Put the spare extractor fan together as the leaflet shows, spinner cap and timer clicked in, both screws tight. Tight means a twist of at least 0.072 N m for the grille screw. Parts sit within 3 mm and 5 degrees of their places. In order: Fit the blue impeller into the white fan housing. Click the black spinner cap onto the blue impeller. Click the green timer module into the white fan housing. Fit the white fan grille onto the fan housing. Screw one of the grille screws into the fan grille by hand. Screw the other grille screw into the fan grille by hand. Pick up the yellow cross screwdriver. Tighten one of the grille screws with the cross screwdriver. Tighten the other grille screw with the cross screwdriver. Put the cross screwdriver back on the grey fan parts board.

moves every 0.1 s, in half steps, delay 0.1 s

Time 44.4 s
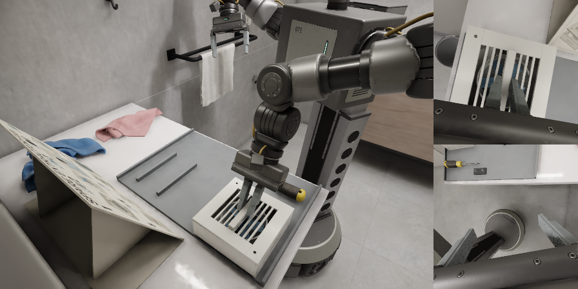C536 R513565478504590457408521535110e493504568 L518613341473590466421499562014e578523331

L500508500
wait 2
L500506500503500500513
L500504500
hold
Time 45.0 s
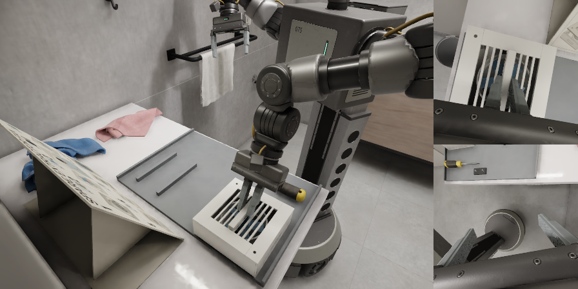C536 R514565478504590457408521534110e492504568 L518613341473590467421499562016e579524331

L502498499
L502488499
L501474502502494499500
L501458514505474496500
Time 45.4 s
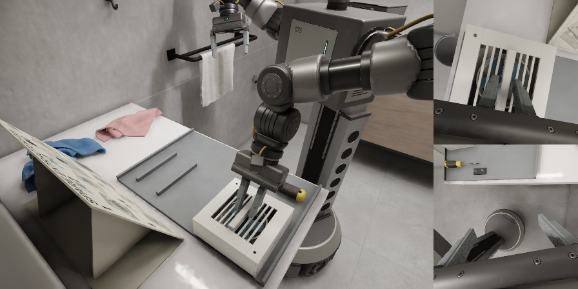C536 R513565478504590457408521535110e493504568 L518612341473591467421499561027e579522331

L500450533510452493493e454442545
L501460564514434492500e430428570
L503478593517422492500e420432583
L506498616521416494500e421458581
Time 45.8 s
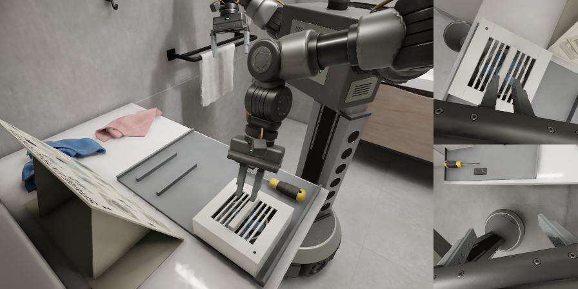C536 R513565478504590457408520535110e492503568 L518604349488594468405498531020e568511343

L507510628523414497500e430486566
L508516632523416500500
L509518634522414503500
L509520634520414507500
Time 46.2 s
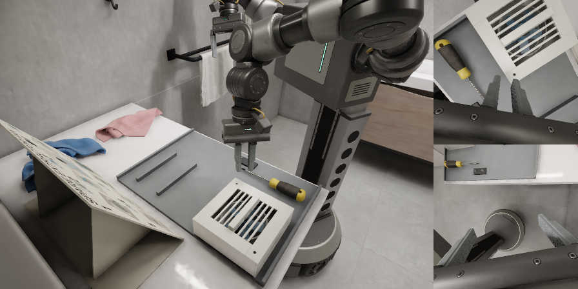C536 R513565478504590457408521535110e492503568 L520606374504598480403499474020e556510353

L506522631520414510500
L507530618518418511500e469534516
L504536598515424513500
L504536562511444512500
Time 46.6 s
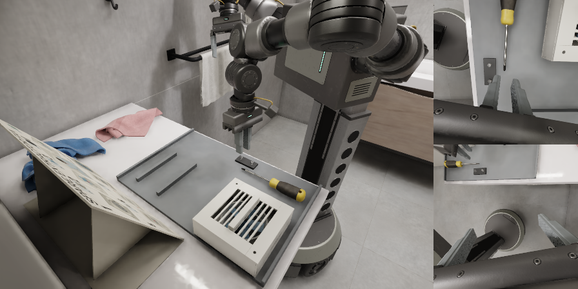C536 R513565478504590457408521534110e492503568 L521611399504600495434499425020e549517357

L503532530509464508500
L500520510505482504500
L500508503
hold
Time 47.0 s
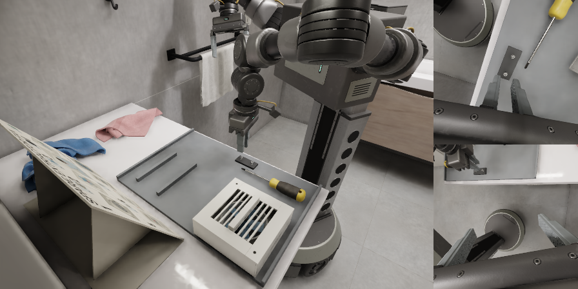C536 R513565478504590457408521535110e492503568 L522616405500600500453500412020e548521356

hold
L500508500
L500520500
L500534500
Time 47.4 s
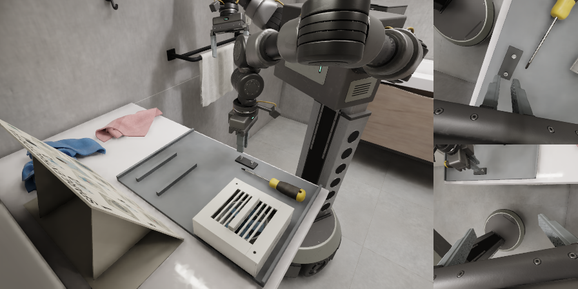C536 R513565478504590457408521535110e492503568 L522617405500600500453500412020e548523356

L500540500
L500536500
L500528500
hold
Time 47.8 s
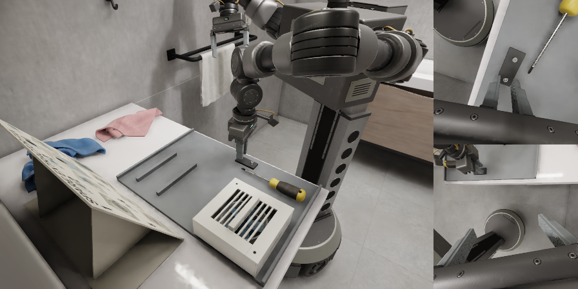C536 R513565478504590457408521535110e492503568 L522624405500600500452500412020e546528356

L501506502
L501500502
hold
hold
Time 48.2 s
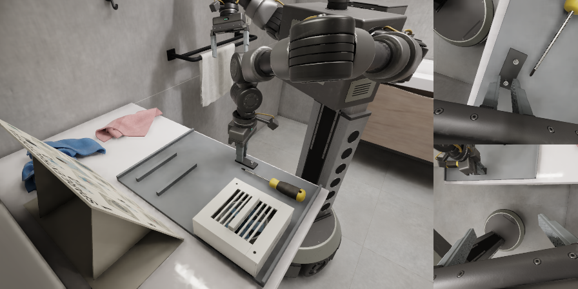C536 R513565478504590457408521535110e492503568 L522626405500600500452500412020e546529356

L500500500500500500480
hold
hold
hold
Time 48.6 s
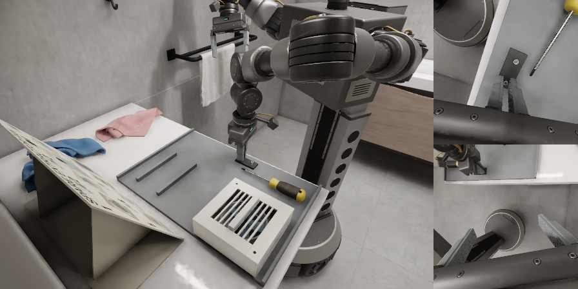C536 R513565478504590457408521535110e492503568 L522626405500600500452500412008e545529356

L500492500
L500482500
L499458496500492500500
L500432490500476500500e524446495
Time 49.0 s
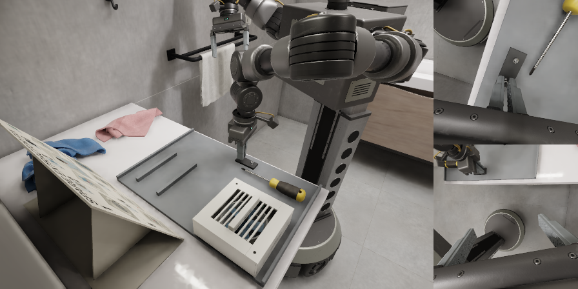C536 R513565478504590457408521535110e492503568 L522623405500600500453500412008e547526356

L502418466500458500500
L501420432500444500500
L501442402500440500500
L499470380500442500500
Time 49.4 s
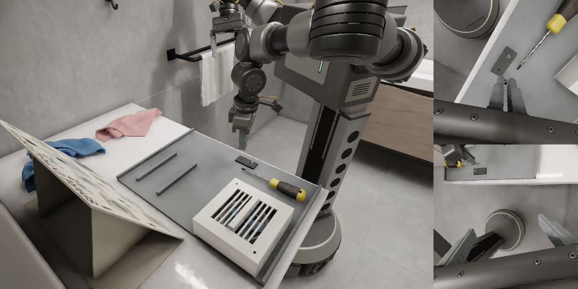C536 R513565478504590457408521534110e492504568 L521608396500600500481500402008e557516348

L499490370500446500500e571506438
L501500369499448498500e564508449
L500500372499450498500e559506458
L500500372497450500500
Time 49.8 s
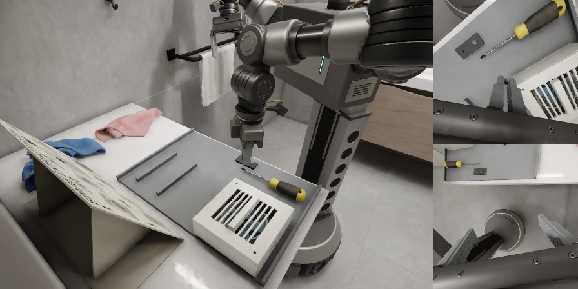C536 R513565478504590457408521535110e492504568 L521606370500600501519501402008e571518337

L500500372498450501500
L499500370498450501500
L499502370498450501500
L498500368497450500500
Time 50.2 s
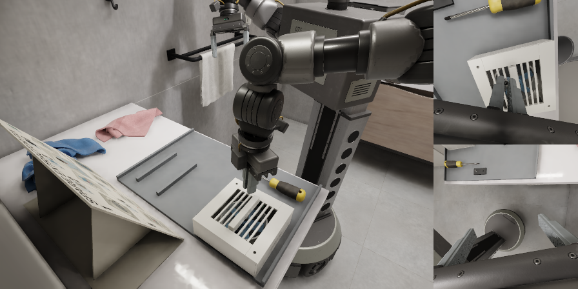C536 R513565478504590457408521535110e492504568 L521606345500600501551501414008e579521331

L498504378497452500500e505512494
L499508390497454500500e496512498
L499514416498462501500e490514500
L498518448498472501500
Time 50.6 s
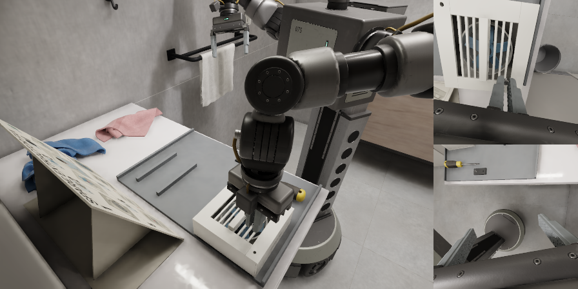C536 R513565478504590457408521535110e492504568 L521607321500600501576500435008e579524330

L497516477497484500500
L500508493
L499502498
hold
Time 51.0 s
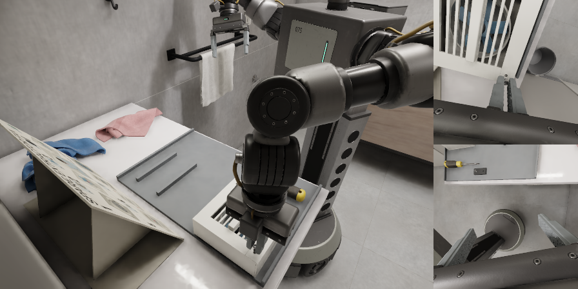C536 R513565478504590457408521535110e493504568 L520609317500600500582500443008e578526330

hold
hold
L500502503
L501504504
L501506504
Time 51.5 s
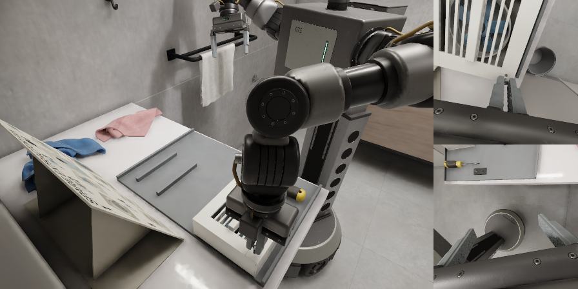C536 R513565478504590457408521535110e493504568 L520610317500600500582499443008e578526330

L502506503
L501508502
L500510500
L498512501
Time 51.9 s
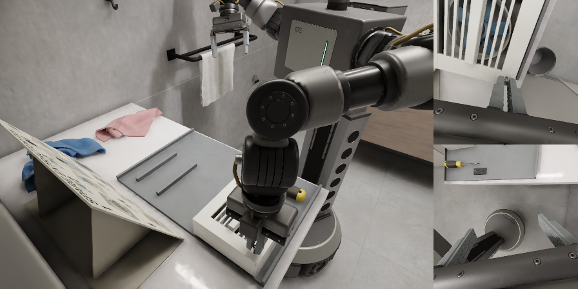C536 R513565478504590457408521535110e493504568 L521611317500600500582499443008e578527330

L498510501
L501510502
L503510500
L503510500
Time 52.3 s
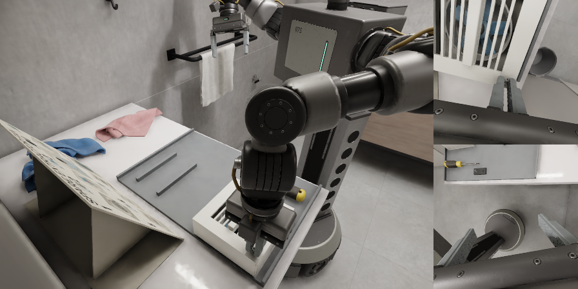C536 R513565478504590457408521535110e493504568 L520613317500600500582500443008e578528330

L500508500501500502500
L500500500500500500500
hold
hold
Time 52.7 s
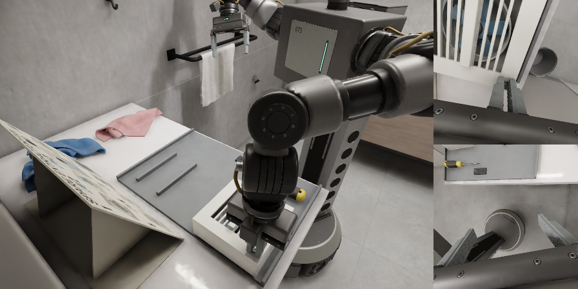C536 R513565478504590457408521535110e493504568 L521614317500600500582500443008e578528330

hold
hold
hold
L500502500500546500500
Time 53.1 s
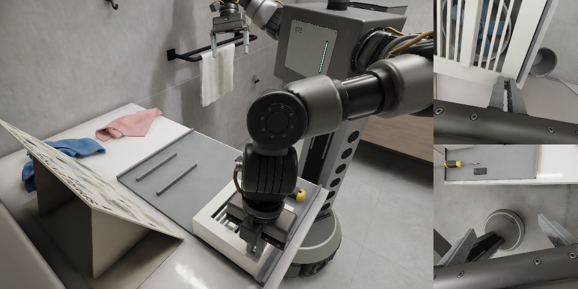C536 R513565478504590457408521535110e493504568 L521614317500600500582500443008e578528330

L499502498500592500500
L499504498500616500500
L500504497500618500500e496480508
L500504497500618500500e498488504
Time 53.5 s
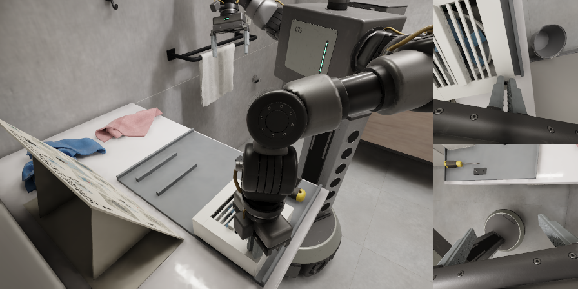C536 R514565478504590457408521534110e493504568 L521614317500600500526500403008e578526331

L500504497500618500500
L500504497500620500500e503504498
L500504497500620500500
L500504497500620500500e502504499
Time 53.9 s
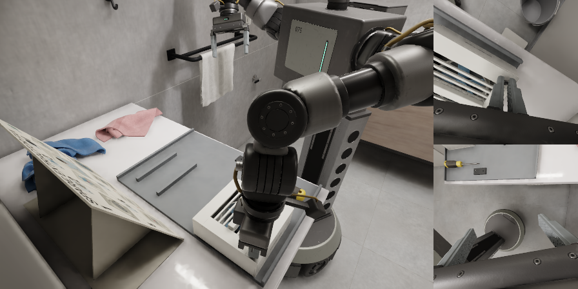C536 R514565478504590457408521534110e493504568 L521614317500600500447500415008e578525331

L499504496500620500500
L499504496500620500500e502504499
L499504496498620501500e500506497
L499504496498620501500
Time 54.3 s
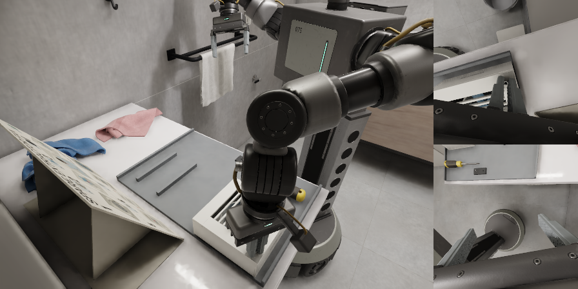C536 R514565478504590457408521534110e493504568 L521614317500600500402500481008e577525331

L499504496498618501500e502502499
L498504497500620500500
L498504497500618500500e500504500
L498504497500620500500
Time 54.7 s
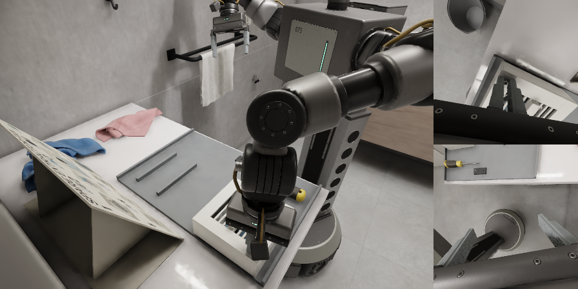C536 R514565478504590457408521534110e493504568 L521614317501600500419500559008e577525331

L498504497500620503500e502506496
L498504497500620503500
L498504497501620502500e505506496
L498504497500622500500
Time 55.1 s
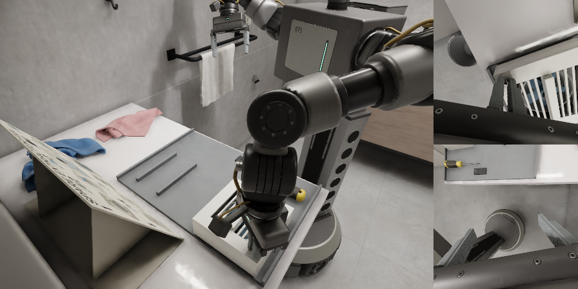C536 R514565478504590457408521534110e493504568 L521614317500600500488500599008e577525331

L499504498500620500500e503506498
L499504498498618501500
L499504498501620502500e503504498
L499504498501620502500
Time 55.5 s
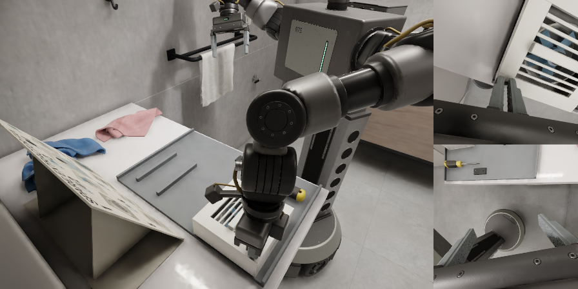C536 R514565478504590457408521534110e493504568 L521614317500600500565500576008e577525331

L499504498500612500500
L499504498500574500500
L499504498500530500500
hold
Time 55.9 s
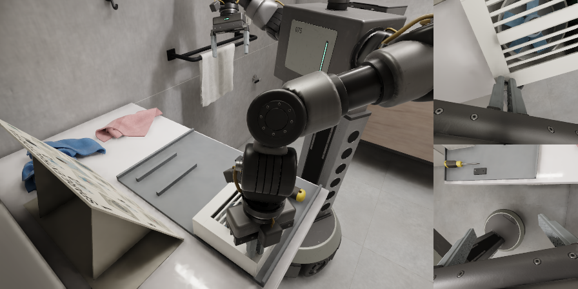C536 R514565478504590457408521535110e493504568 L521614317500600500595500532008e577523332

hold
L499502498500500500512
hold
hold
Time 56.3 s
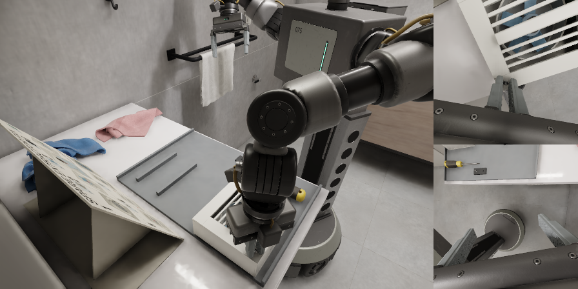C536 R513565478504590457408521535110e493504568 L521615317500600500595500531020e577523332

L500496500500498500500
L500484500500494500500
L501472504500486500500
L503458523500460500500
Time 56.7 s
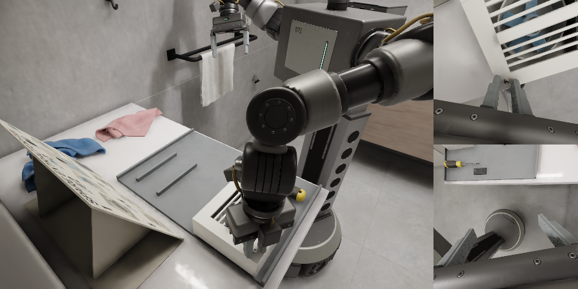C536 R513565478504590457408521535110e493504568 L520612317500600500594500535020e577522332

L506452548500430500500
L507464582500408500500
L511482607500398500500
L513500623499396498500
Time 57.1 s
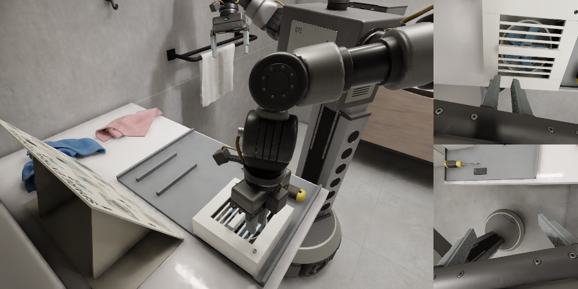C536 R514565478504590457408521534110e493504568 L522605332500600500560500580020e581520331

L513508626502398499500
L511510627502400499500e478506507
L512510624502404499500e468492517
L511510627500404500500e456482528
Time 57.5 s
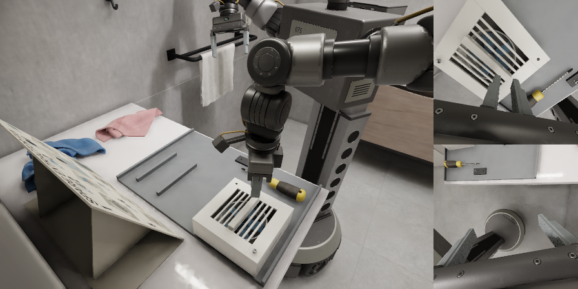C536 R513565478504590457408521535110e492503568 L525606356500600499496501600020e578521332

L514512630502402499500e450488533
L512512629502400499500
L512514629502398499500
L512518622502400499500e428494554
